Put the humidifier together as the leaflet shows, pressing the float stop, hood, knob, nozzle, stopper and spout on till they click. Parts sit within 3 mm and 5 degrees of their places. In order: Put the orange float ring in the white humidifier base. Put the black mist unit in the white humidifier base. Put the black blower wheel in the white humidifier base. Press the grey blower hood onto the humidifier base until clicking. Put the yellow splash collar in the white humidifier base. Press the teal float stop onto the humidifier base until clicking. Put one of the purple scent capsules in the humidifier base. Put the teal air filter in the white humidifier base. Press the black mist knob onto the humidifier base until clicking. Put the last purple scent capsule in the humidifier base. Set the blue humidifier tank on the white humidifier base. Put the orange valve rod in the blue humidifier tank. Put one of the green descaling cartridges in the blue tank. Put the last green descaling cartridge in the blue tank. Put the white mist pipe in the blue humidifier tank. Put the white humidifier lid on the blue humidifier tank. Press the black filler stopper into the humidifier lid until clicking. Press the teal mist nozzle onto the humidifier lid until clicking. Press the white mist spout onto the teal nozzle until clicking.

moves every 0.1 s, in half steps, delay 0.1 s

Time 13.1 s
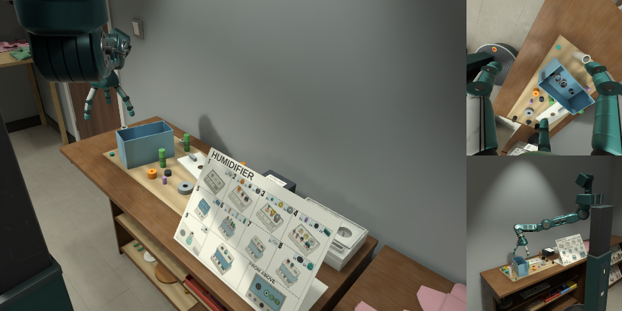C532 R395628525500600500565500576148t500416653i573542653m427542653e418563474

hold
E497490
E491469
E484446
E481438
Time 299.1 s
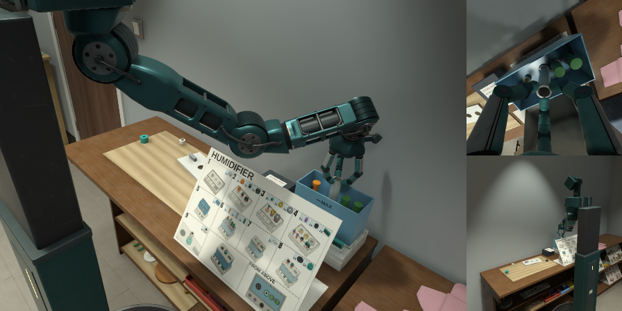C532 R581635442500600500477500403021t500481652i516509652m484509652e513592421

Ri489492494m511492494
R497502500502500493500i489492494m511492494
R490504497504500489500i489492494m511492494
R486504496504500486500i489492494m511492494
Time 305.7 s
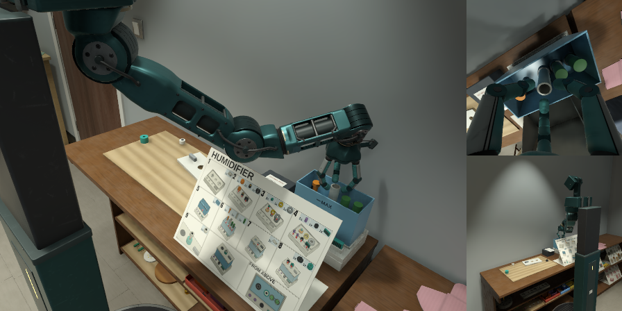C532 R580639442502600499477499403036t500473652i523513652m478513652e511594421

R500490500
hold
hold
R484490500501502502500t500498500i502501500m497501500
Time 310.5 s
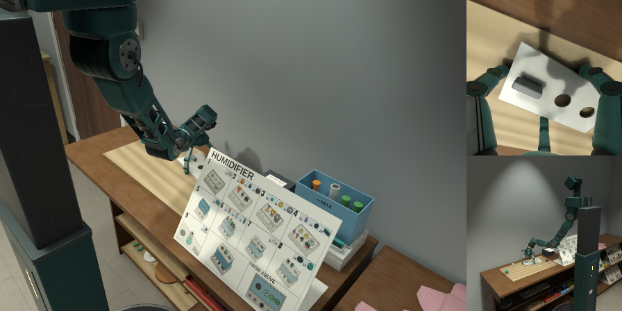C532 R472684531500600500558500419126t500428652i561535652m438536652e457620456

Rt500500501i499500500m504498500
Rt500502501i495497501m505497501
Rt500509501i486492502m513493502
Rt500517501i477487501m521488501
Rt500517501i476486501m522487501
Rt500515501m522487501
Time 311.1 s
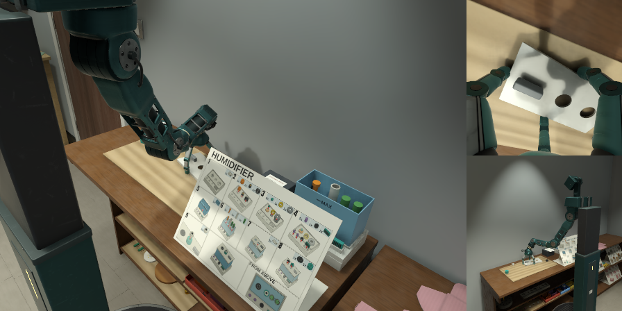C532 R472683531500600500558500419121t500432653i559534652m440535653e457620456

hold
Rm523487501
R500498500t500513501i476487500m523487501
R498480501500496500500
R497456502502490499500
R491434507504474499500
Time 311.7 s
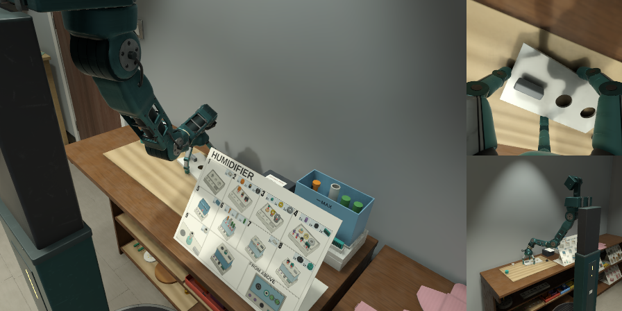C532 R472681531500600500560500420120t500432653i559534652m440534653e457620456

R486424511506458498500
R480428516506448498500
R475440520503444498500i476487501m523488501
R470456521503442498500i476487501m523488501
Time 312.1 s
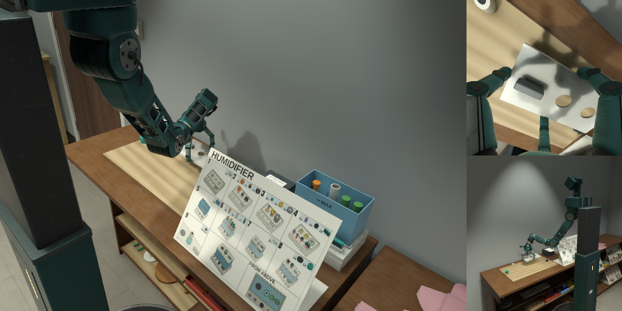C532 R468666534501600505582502442120t500432653i559534652m440535653e458616461

R470468521505444496500i476488501m523488501
R470480521503444495500i476488500m524488501
R466488522503444495500i476488500m524488501
R465496523503444495500i476488500m524489501
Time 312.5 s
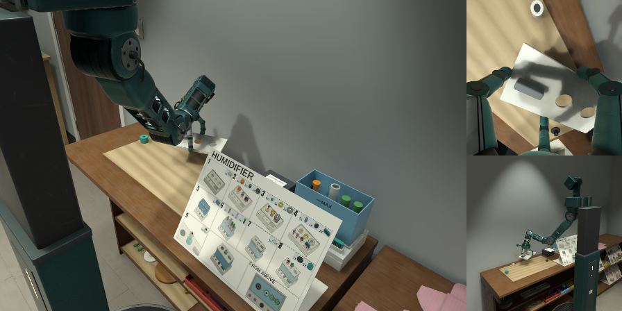C532 R462660538502600508598499482120t500432653i559534653m440535653e457611469

R465502523503444495500i476488500m524489501
R465504523502444493500i476488500m524489501
R465506523502444493500i475488500m524489501
R469508522505442493500i475488500m524489501
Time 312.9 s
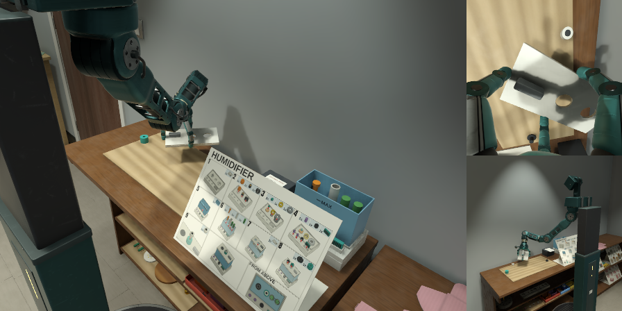C532 R454661543502599512597495524120t500432653i559534653m440535653e454604478

R473508521505442493500i475489500m524489501
R478506520507444492500i475489500m524489501
R481506518507444492500i475489500m524489501
R486506514508444491500i475489500m524489501
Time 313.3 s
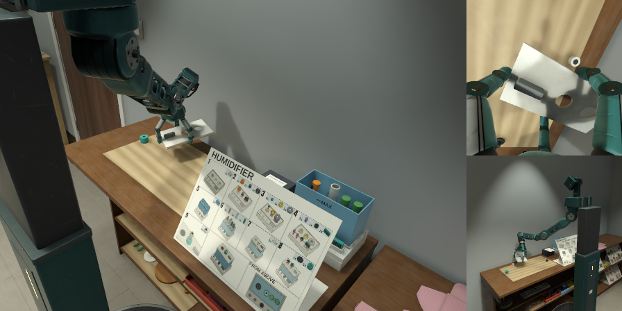C532 R449663548501599517578489561120t500432653i559534653m440535653e451595485

R490504513510444490500i475489500m525490501
R493502511509444488500i475489500m525490501
R495498509509444488500i475489500m525490501
R499496508509446488500i475489500m525490501
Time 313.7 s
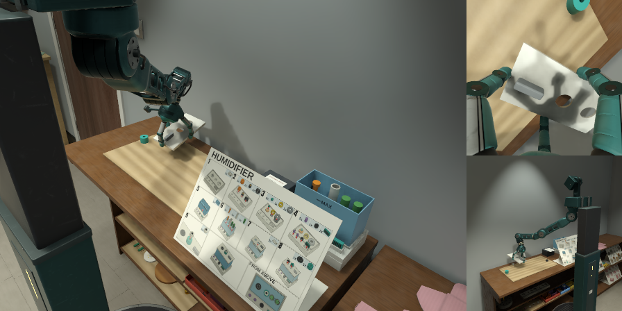C532 R446663551500597523545479587120t500432653i559534653m440535653e447591488

R503496508507446489500i475489500m525490501
R507494509506444488500i475490500m525490501
R513490510504444486500i475490500m525490501
R525486509503444488500i475490500m525490501
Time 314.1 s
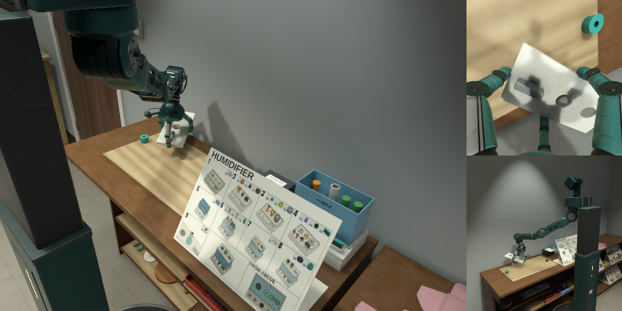C532 R447663553498596528504472596120t500432653i559534653m440535653e445590489

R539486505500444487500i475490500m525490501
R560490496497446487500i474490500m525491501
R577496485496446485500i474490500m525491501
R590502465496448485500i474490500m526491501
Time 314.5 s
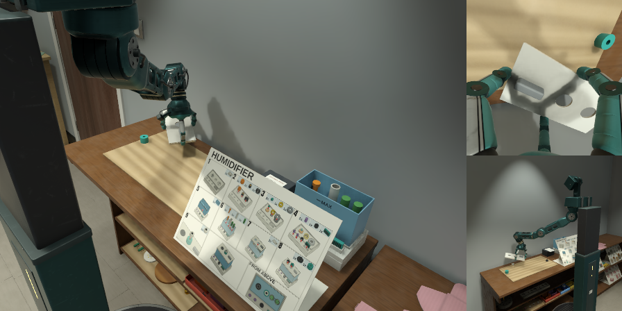C532 R458660553495597525463475589120t500432653i559534653m440535653e448591488

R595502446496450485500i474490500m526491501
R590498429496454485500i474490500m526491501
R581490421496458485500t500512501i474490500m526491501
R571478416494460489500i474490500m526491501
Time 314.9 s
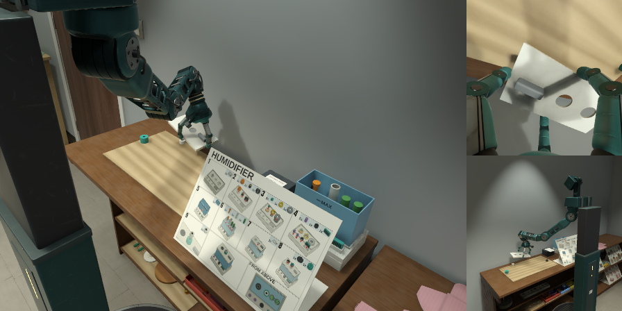C532 R479660538498598521428484568120t500432653i559534653m440534653e453607474

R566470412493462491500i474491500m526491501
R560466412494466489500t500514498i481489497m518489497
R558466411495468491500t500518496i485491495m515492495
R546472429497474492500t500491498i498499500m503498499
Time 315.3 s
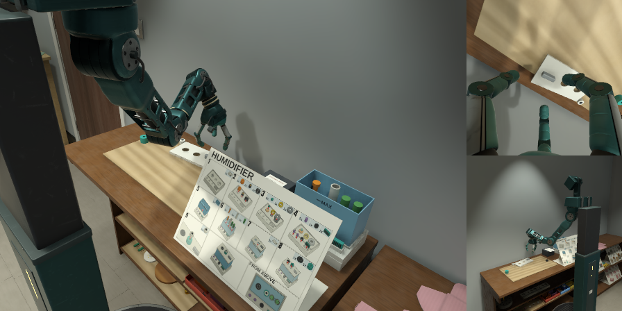C532 R491653522499599517414491550068t500450653i533519651m466520652e456617460

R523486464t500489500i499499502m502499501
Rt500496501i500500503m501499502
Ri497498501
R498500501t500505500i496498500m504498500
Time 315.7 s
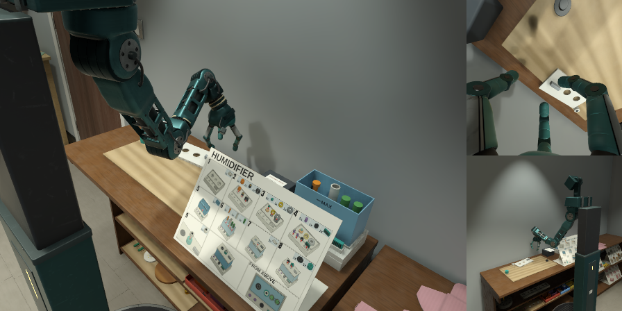C532 R496651515500599516410494542065t500446653i529517653m470517652e457619457

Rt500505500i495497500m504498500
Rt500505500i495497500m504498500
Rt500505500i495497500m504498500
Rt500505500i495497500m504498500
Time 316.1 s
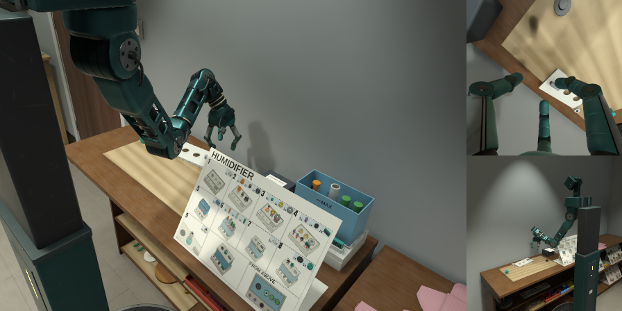C532 R496651514500599516410494542053t500453653i524514653m475515652e457619457

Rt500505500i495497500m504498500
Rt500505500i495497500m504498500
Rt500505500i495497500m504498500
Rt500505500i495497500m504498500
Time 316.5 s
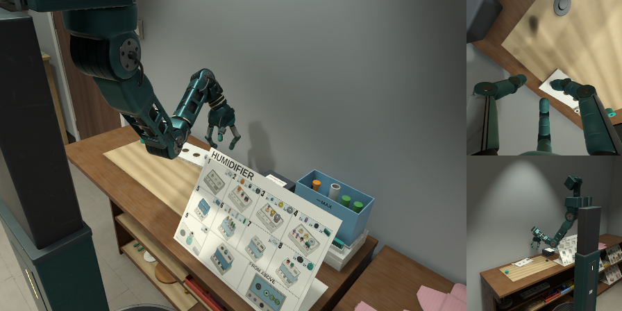C532 R496651515500599516410494542041t500459653i518511653m479512652e457619457

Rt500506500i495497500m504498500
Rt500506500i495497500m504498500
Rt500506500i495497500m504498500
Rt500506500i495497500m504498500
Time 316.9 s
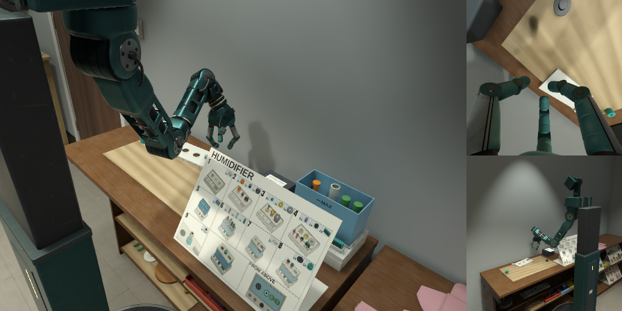C532 R496651515500599516410494542028t500466653i512507653m484509652e457619457

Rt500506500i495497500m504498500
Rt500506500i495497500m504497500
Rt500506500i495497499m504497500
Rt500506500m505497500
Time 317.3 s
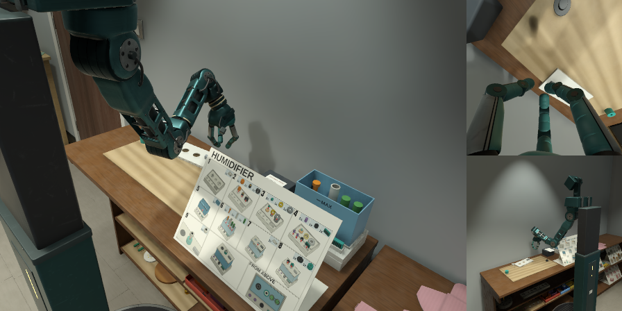C532 R496651515500599516410494542015t500474653i507504653m488507653e457619457

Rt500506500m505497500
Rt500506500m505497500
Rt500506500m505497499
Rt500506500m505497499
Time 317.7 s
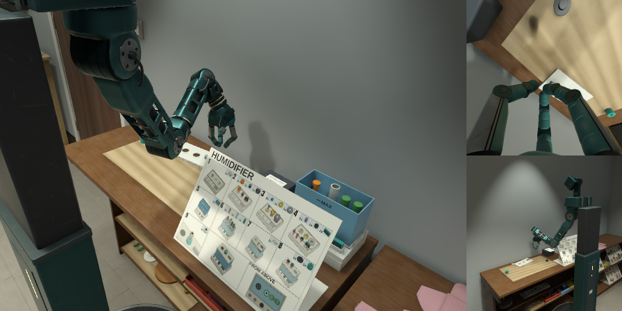C532 R496651515500599516410494542006t500481653i505503653m492505654e457619457

Rt500506500
R500504503501502502500t500502499i506504499m496502498
R491514515502510503500t500494499i511506499m491505498
R481526530504522505500t500488500i515509500m486508499
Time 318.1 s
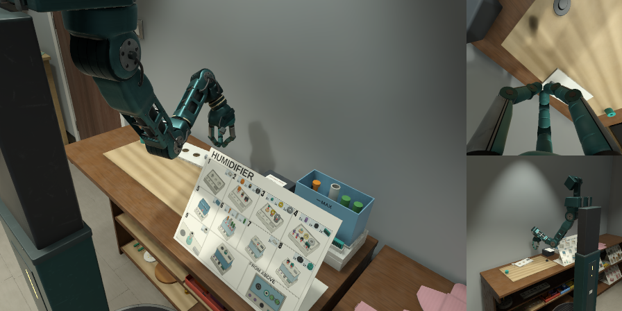C532 R496651515500599516410493544005t500487652i508505652m491505653e457619458

R470542552507534509500t500484500i517510500m484509500
R461552567508544514500t500483500i517510500m483510500
R456552573508550517500t500483500i516509500m484510500
R457542572506552518500t500483500i516509500m484509500
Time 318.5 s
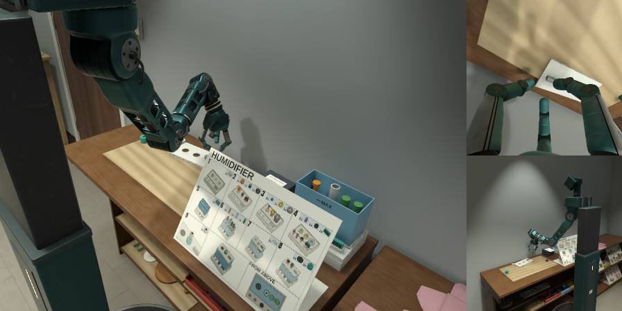C532 R488661527497598521426484565048t500467652i528516652m473516652e456613466

R459528565505554516500t500483500i516509500m484509500
R465514556504556515500t500483500i516509500m484509500
R467504546501558512500t500482500i516509500m484509500
R471498538500556510500t500482500i516509500m484509500
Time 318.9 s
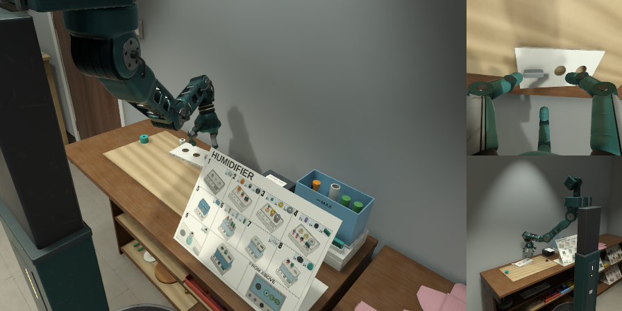C532 R479666542496597526465475590098t500442653i550529653m451528653e457601479

R472494529500556510500t500484500i516509500m484509500
R470492524501556512500t500486500i516509499m484509499
R472490519501556514500t500487500i512507500m487507500
R475488517501556514500t500491500
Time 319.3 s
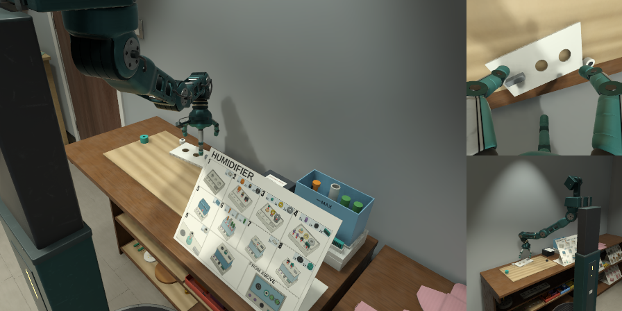C532 R473665547500596527502473596138t500424653i567539653m433539653e458592486

R478486515501556512500t500495500m497502500
R479484512500556513500
R482482509498554514500
R486480508496554514500
